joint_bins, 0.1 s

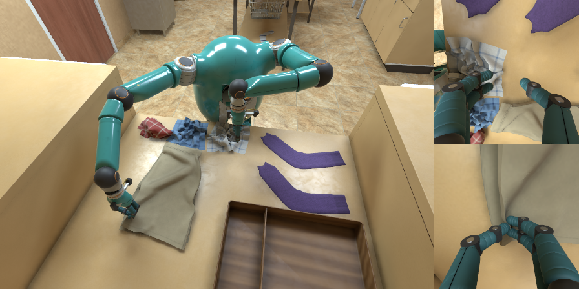R joints 96 81 -106 58 116 -65 -75, 536 -575 37, 9 -3 -99, 40 92 1, 0, tips 0 -3 142, 12 8 145, -12 7 145. L joints 116 29 -77 105 -77 85 83, 345 -71 146, 1 0 -100, 96 -28 1, 46, tips 0 32 145, 12 -31 146, -12 -31 146. Torso joints 458. Base. Camera 981 -287 878, -63 12 -77, 24 97 -5

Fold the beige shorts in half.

127 128 128 127 128 129 127 0 128 128 128 128 128 128 128 128 128 128 128 128 128 128 128 128 91 128 128 128 128 128 128 128 128 128 128 128 128 128
